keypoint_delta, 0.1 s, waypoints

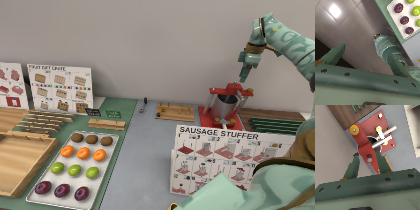R 410 325 536, 6 100 -2, -40 0 -92, 43. L -511 284 -79, 0 100 1, 87 0 49, 110. Base. Camera 626, 0 69 72, 100 0 0

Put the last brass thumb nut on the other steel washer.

R432501504496499507536499497 L500500501500500498500499498 B500500500
